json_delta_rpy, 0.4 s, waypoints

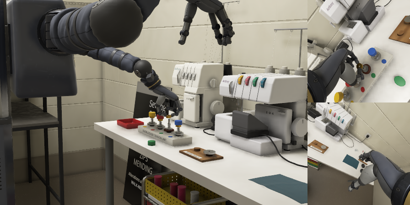R 380 -362 1138, 0 0 -100, 100 0 0, 96, tips 15 -12 123, 21 106 124, 4 106 125, -13 107 122, -28 104 102. L 565 180 831, 0 0 -100, -95 31 0, 8, tips 18 -31 106, 18 -62 108, 6 -45 64, -10 -42 58, -21 -41 52. Base. Camera -169 -1252 1134, 42 90 -15, 91 -42 1

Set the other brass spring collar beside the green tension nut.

{"right": {"position": {"x": -0.3, "y": 0.1, "z": 0.1}}, "left": {"position": {"x": -50.0, "y": -2.6, "z": 17.7}, "rotation": {"roll": 0.1, "pitch": -0.1, "yaw": -9.7}, "grip": 0.04, "thumb": {"thumb_x": -0.4, "thumb_y": -1.0, "thumb_z": -1.5}, "index": {"index_x": 0.9, "index_y": 4.6, "index_z": -1.8}, "middle": {"middle_x": 0.0, "middle_y": 0.0, "middle_z": -0.1}, "ring": {"ring_x": 0.7, "ring_y": 0.5, "ring_z": 0.4}, "little": {"little_x": 0.7, "little_y": 0.3, "little_z": 0.2}}, "base": {"forward": -0.2, "left": 0.0, "turn_left": 0.0}}
